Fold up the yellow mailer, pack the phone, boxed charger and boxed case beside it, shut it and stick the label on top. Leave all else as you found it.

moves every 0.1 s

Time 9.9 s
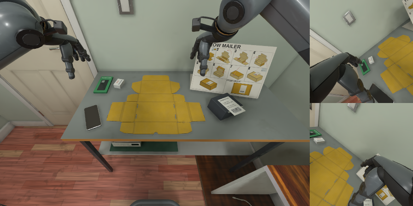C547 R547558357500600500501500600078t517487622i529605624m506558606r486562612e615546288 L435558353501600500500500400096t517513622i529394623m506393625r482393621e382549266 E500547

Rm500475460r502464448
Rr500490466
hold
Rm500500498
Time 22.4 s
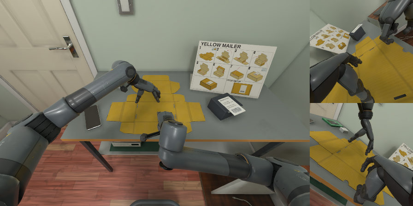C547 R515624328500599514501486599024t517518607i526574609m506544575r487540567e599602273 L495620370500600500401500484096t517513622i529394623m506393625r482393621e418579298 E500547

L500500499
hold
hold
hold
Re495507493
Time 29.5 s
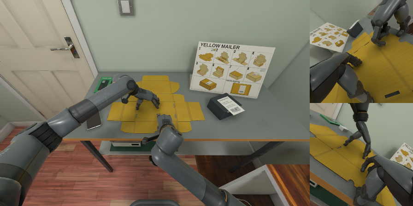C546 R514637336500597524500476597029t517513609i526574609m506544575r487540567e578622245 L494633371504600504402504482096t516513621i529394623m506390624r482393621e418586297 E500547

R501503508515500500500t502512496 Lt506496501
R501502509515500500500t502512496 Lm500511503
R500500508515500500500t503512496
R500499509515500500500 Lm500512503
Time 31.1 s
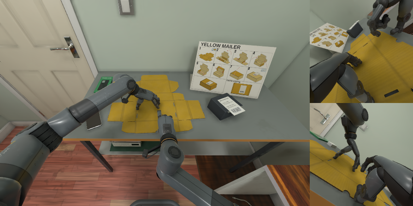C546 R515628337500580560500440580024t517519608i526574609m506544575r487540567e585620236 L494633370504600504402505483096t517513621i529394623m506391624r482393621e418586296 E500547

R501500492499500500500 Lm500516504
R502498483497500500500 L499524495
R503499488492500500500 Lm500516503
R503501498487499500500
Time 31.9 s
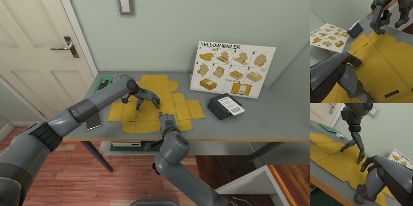C546 R516629332499595531497469595024t517519608i526574609m506544575r487540567e580622237 L494633370504600504402505483096t517514621i529394623m506392624r482393621e418586296 E500547

R502507508484499499500 L498524495
R501512508485499500500
R501519507490499500500e498500509 Lm500516503
R501521506
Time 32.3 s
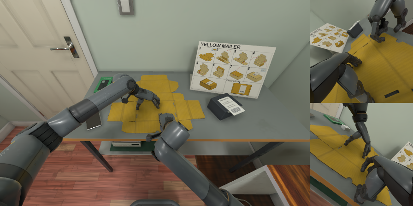C546 R517635333499599514496486599024t517519608i526574609m506544575r487540567e576622243 L494633370504600504402505483096t517514621i529394623m506392624r482393621e418586295 E500547

R501515504
hold
Lm500517503
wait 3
R500502504
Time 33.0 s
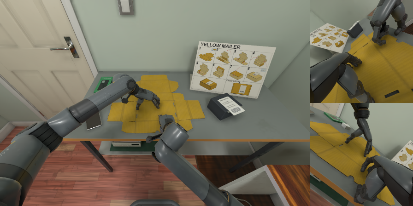C546 R517637333499599514496486599024t517519608i526574609m506544575r487540567e577622242 L494633370504600504402505483096t517514621i529394623m506392624r482393621e418586296 E500547

R500503504 Lm500517504
hold
R501502503
hold
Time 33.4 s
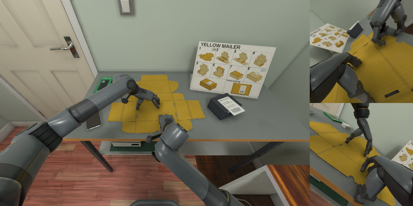C546 R517637334499599514496486599024t517519608i526574609m506544575r487540567e577622242 L494633370505600504402505483096t517514621i529394623m506392625r482393621e418586296 E500547

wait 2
Lm500517503
R500504503
R500506503
R501506502 Lm500518503
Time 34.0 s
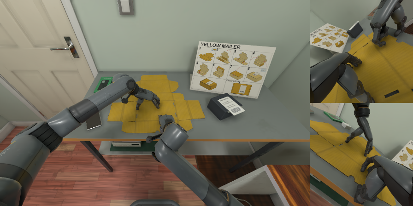C546 R517638334499599514496486599024t517519607i526574609m506544575r487540567e577622242 L494633370505600504402505483096t517514621i529394623m506392625r482393621e418586296 E500547

R500502503
R500501503
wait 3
Lm500518502
Lt505495501
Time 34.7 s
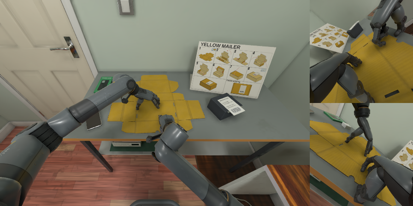C546 R517638334499599514496486599024t517519608i526574609m506544575r487540567e577622242 L494633370505600504402505483096t517514621i529394623m506393625r482393621e418586296 E500547

hold
L498524495495502505500
L498523495496504505500m500518503
L498523494496505505500
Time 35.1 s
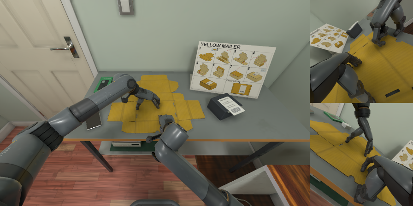C546 R517638334499599514496486599024t517519608i526574609m506544575r487540567e577622242 L494633370504600504401505485096t519515621i529394623m506393624r482393621e418586296 E500547

L498524494495505505500
L498524494495504505500t502494502
Lt501494501m500515504
Lt500494501m500513504
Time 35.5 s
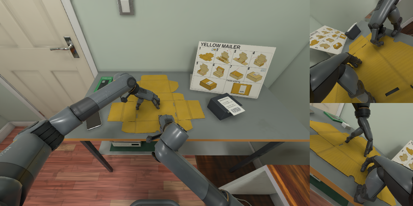C546 R517638334499599514496486599024t517519608i526574609m506544575r487540567e577622242 L495633370505600504401505489096t520515621i529394623m506397624r482393621e419586297 E500547

Lm500512504
Lt499494501m500511504
hold
Lt498494501m500511504
R500502508500500500500 Lm500510504
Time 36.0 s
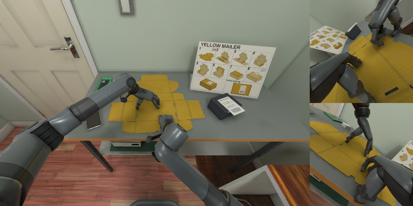C546 R517638334499599514496486599024t517519608i526574609m506544575r487540567e577622242 L494633370505600504401505488096t519514621i529394623m506396625r482393621e419586297 E500547

R500503514501500500500 L499524496
R500503516502500500500 Lt498495501m500509503
R501504517502500500500 Lt498495501m500509503
R501505514502500500500 Lt498495501m500509503
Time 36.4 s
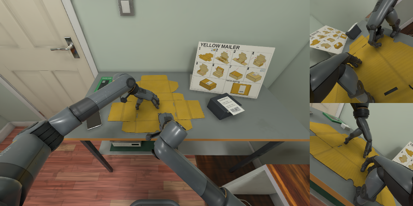C546 R516637338499599516496484599029t517513609i526574609m506544575r487540567e576622246 L494633371505600504401506487096t518513621i529394623m506395625r482393621e419586298 E500547

R502507511t501507498 Lt498495501m500508503
R502507509t501509497 Lt498495501
Rt501509496 L500525496m500507502
R502505509506500501500t501510496
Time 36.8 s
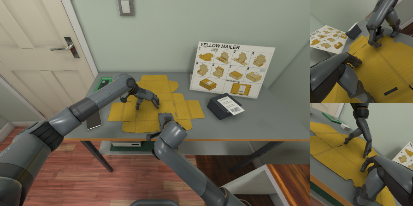C546 R517637338500599517496483599029t517513609i526574609m506544575r487540567e576622245 L494633371505600504401506487096t518513621i529394623m506395625r482393621e419586297 E500547

R502504509511501501500t501511496 Lt497495501m500506502
R502503509514500500500t500512496
R501502510515500501500t500511496 Lm500506502
R501500509515500501500t501510496 L500525496t500496501
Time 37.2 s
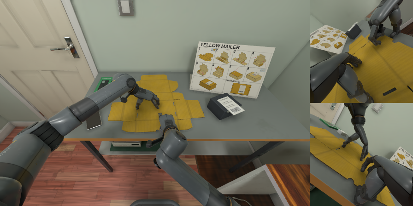C546 R517636337499594534497466594026t517516608i526574609m506544575r487540567e580622238 L494633371505600504401505487096t515512621i529394623m506394625r482393621e419586297 E500547

R501499509515500501500t501511496 L500525496496504505500m500506502
R501498509514500501500
R500496510513500500500 Lt501496501
R500494511511500500500t502509497 Lt502496501m500505503
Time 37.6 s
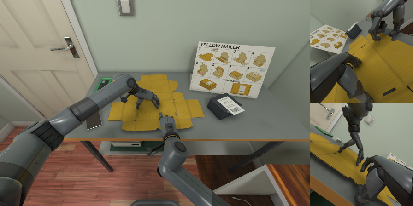C546 R517633337498586551497449586024t516519606i526574609m506544575r487540567e582621233 L494633371504600504401505487096t515512621i529394623m506394624r482393621e419586297 E500547

R500493511509500501500
R500493511507500501500
R500494511t503506500 Lt503496501
R500497511502500500500
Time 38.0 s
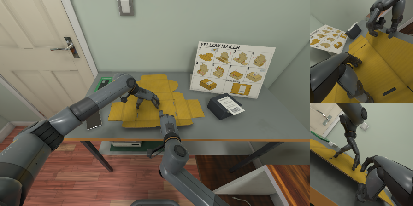C546 R517629338498581559497441581020t517523604i526574609m506544575r487540567e583621231 L494633371504600503401505487096t515512621i529394623m506394625r482393621e419586297 E500547

Rt503503502
Rt502503502 Lt503497501m500505503
Rt502502503 Lt504497501
R500504508t502501503 Lm500504502
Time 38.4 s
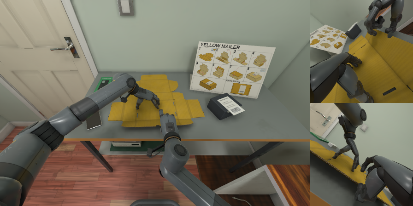C546 R517628338498580560497440580021t517522605i526574609m506544575r487540567e583621232 L494633371504600504401505487096t516512621i529394623m506394625r482393621e419586297 E500547

R500503509 Lm500504502
R501498512500500500500t502502503
R501491516t502502503 Lt505497501
R501488521
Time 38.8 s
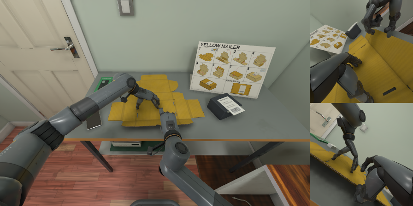C546 R517625340497580560496440580024t518518608i526574609m506544575r487540567e583621233 L494633371504600504401505488096t516512621i529394623m506394625r482393621e419586297 E500547

R501489525 Lm500503502
R500493530497500500500t501504501
R501497534492500500500 Lt505497501
R508504532489500499500
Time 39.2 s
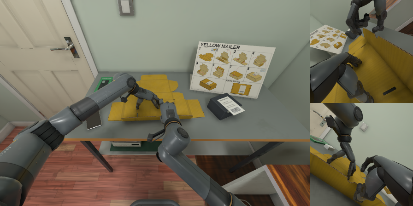C546 R517619349497583555496444583021t519522607i526574609m506544575r487540567e579622243 L494633371504600504401505488096t516511621i529394623m506393624r482393621e419586297 E500547

R517509529488501499500t499499502e503496526 Lt506497501
R524511527488501499500e507495523
R525513528487500499500t495494503
R517514530487500499500t496495502
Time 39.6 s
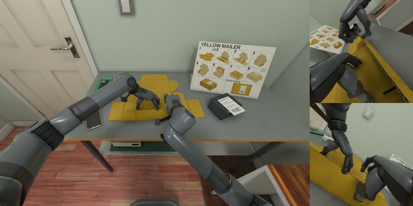C546 R525621358497592539496461592023t519520609i526574609m506544575r487540567e581620254 L494633370504600503401504488096t517511622i529394623m506393624r482393621e419585297 E500547

R510516531486500499500 L499524495
R504518529485500499500t498499500
R501519523487500499500t498500499 Lm500503503
R501514514492500499500 Lt506497501
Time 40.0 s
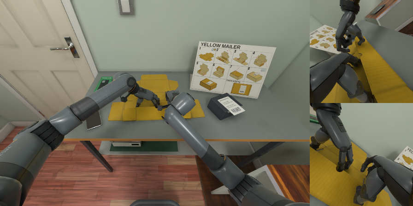C546 R527627368499598519496480598027t517515609i526574609m506544575r487540567e577616267 L494633371504600503401504488096t517511622i529394623m506393624r482393621e419585297 E500547

Rt499503499
Rt499504499 Lm500503502
Rt499505499
R502508508
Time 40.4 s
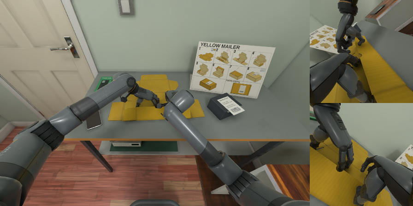C546 R527628368499599517496483599028t517515608i526574609m506544575r487540567e577616268 L494633371504600504401505488096t517511622i529394623m506393625r482393621e419585297 E500547

Rt499506499
Rt500507499 Lm500502502
Rt500508499 Lt507498501
hold
Rt500509499 Lt507498500
Rt500510498 Lm500502501
hold
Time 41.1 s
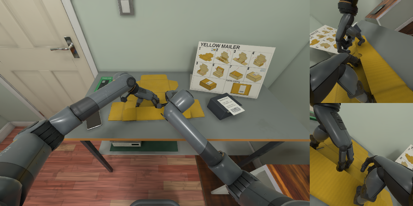C546 R527628368499599517496483599027t516516607i526574609m506544575r487540567e577616268 L494633371504600504401504488096t517511621i529394623m506393625r482393621e419585298 E500547

R502507508 Lt508498501
R505501501499500500500t501509499
R508493490497499500500
R514492479497499500500t500506500
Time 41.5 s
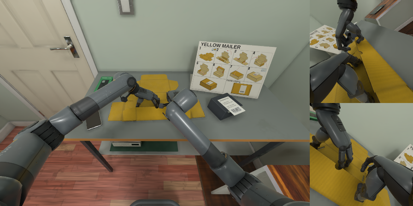C546 R529625363499599514495486599019t518523606i526574609m506544575r487540567e578616266 L494633370504600503401504489096t517512621i529394623m506394624r482393621e419585297 E500547

R519497471t500502501
R523503472500497500500t499499501 Lm500501503
R524508479500494500500t500498501 L499523494
R518509488499489499500t500497501 Lm500501503
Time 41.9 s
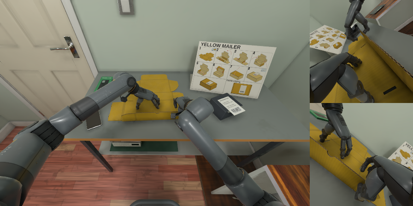C546 R538626352498599514488486598020t517523608i526574609m506544575r487540567e586618254 L494633370504600503401504489096t517511622i529394623m506393625r482393621e419585297 E500547

R510506495499484499500t500496500
R506504499499482500500
R505504500499482500500t500497500e523488499
R505504500499482500500e522487500
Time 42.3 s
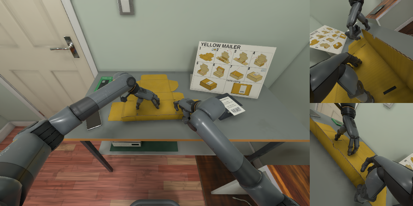C546 R541628350496599512462488592023t517519608i526574609m506544575r487540567e595614251 L494633370504600503401505489096t517511622i529394623m506393625r482393621e419585297 E500547

R506503500500482500500
R505504500500482500500
R505504500499482500500 Lt506498500m500500501
R504503502499482500500
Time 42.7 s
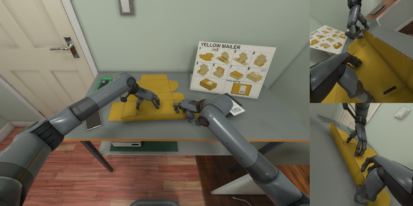C546 R543629349493599510438488578024t517518608i526574609m506544575r487540567e603609252 L494633370504600503401504489096t517511621i529394623m506393625r482393621e419585297 E500547

R502502504499482500500
R500501506499482500500
R499500508500482500500 Lm500500502
R499500510500482500500
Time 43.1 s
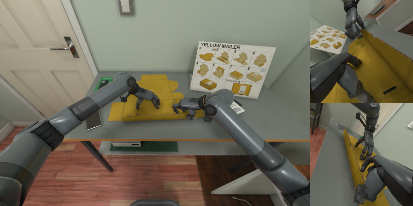C546 R543628351491599507419488558024t517518608i526574609m506544575r487540567e608603258 L494633370504600503401504489096t517511621i529394623m506393624r482393621e419585297 E500547

R498500511499482500500
R498499511499481500500
R498499511500482500500
R495499515500485500500 Lt506497501
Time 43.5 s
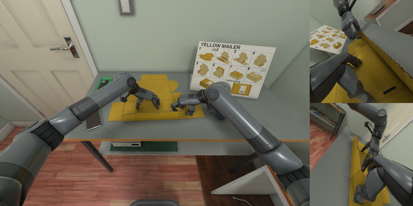C546 R541627354489599504407488534025t518518608i526574609m506544575r487540567e607599268 L494633370504600503401504489096t517511621i529394623m506393624r482393621e419585297 E500547

R490499521500488500500t499501499
R483499523500490500500
R477500521499493500500
R474500514499498500500 Lm500499502
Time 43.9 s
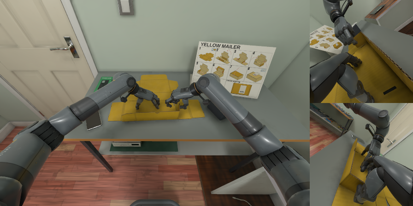C546 R533626363489599502403488522024t517518607i526574609m506544575r487540567e600596280 L494633370504600503401504489096t517511621i529394623m506393624r482393621e419585296 E500547

R473500507500504500500
R474502499500508500500
R475505493500510500500
R480509488500508500500
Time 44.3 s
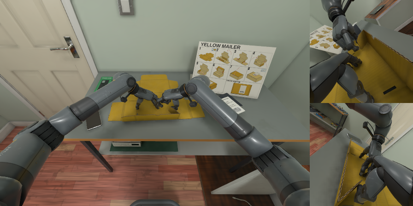C546 R522627361490599504406489533024t517519607i526574609m506544575r487540567e596598281 L494633370504600503401504489096t517511621i529394623m506393625r482393621e419585297 E500547

R484512484500505501500
R489514484
R493515485
R497511491t501500500
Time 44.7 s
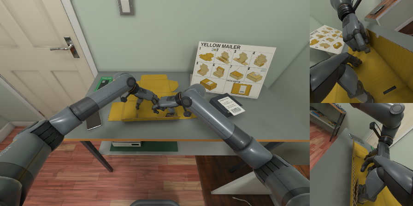C546 R517632353489599505407488535024t516519607i526574609m506544575r487540567e596603276 L494633370504600503401504489096t517511621i529394623m506393625r482393621e419585297 E500547

R500507497
hold
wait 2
R501502503
hold
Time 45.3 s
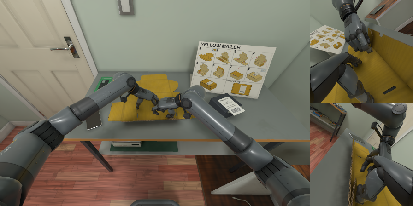C546 R517632352489599504407488535024t517519607i526574609m506544575r487540567e597603275 L494633370504600503401504489096t517511621i529394623m506393625r482393621e419585297 E500547

Rt501500501
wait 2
R503496510e496500505 Lt505498501
R507489518t501500500
R513483519499496500500
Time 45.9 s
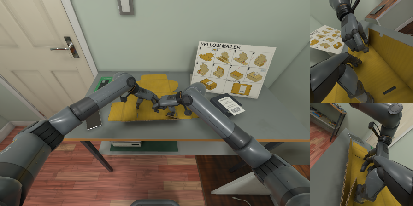C546 R518629356489599504407488535024t518519608i526574609m506544575r487540567e596602277 L494633370504600503401505489096t517511621i529394623m506393625r482393621e419585297 E500547

R519479516499492500500
R521471513500490500500t499500500
R521467511500490500500
R526477519499494500500 Lm500498501
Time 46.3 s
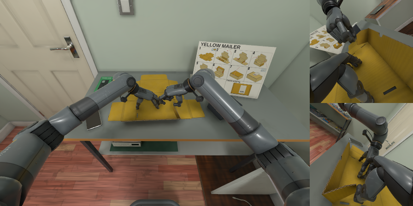C546 R527617360489599503403488522024t517519608i526574609m506544575r487540567e598595283 L494633370504600503401505488096t517511622i529394623m506393625r482393621e419585297 E500547

R532490529499497500500
R534502535499498499500
R534508537
R529509533500500499500
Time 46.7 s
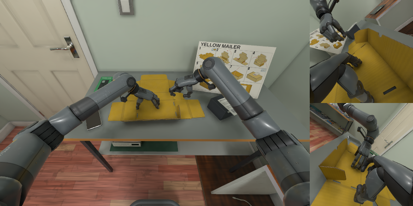C546 R541615373489599501402489519024t517519608i526574609m506544575r487540567e597588290 L494633370504600503401504488096t517511622i529394623m506393624r482393621e419585297 E500547

R522508525
R513505515
R505503507
Lt506498500
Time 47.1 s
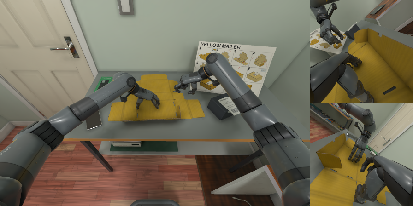C546 R548616380489599502402489519024t517519608i526574609m506544575r487540567e595585294 L494633370504600503401504488096t517511622i529394623m506393624r482393621e419585297 E500547

hold
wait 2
R501503503
R501504503
hold
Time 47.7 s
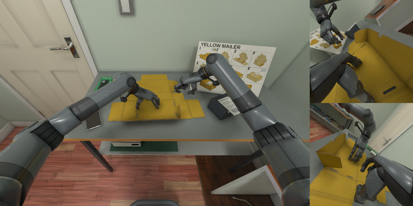C546 R548616380490599502402490519024t517519608i526574609m506544575r487540567e596585294 L494633370504600503401504489096t517511621i529394623m506393624r482393621e419585297 E500547

hold
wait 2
L498520495
L496517495496503504500
L493514495497504504500
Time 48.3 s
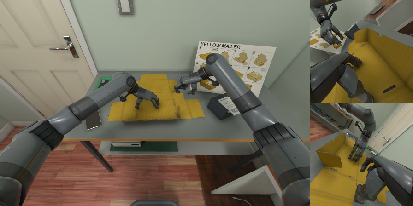C546 R547617379490599502402489519024t517519608i526574609m506544575r487540567e595585293 L493633370503600502401504489096t518509622i529394623m506391624r482393621e418585296 E500547

L490512495497505504500
L487511496497505503500m500502502
L485511497498504503500m500504502
R498501502 L484510498498503503500t503502500m500506502
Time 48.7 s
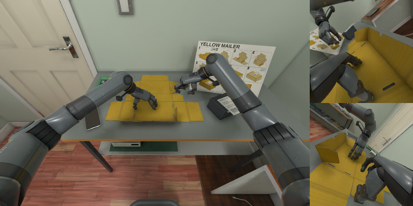C546 R547617379489599502402489519024t517519608i526574609m506544575r487540567e595585293 L489633369502600502400502495096t520505622i529394623m506387624r482393621e417584296 E500547

L484510499498503502500
L485510500498503502500m500509502
L488510500t501503500m500510502
L491509500499501502500t500504499m500511502
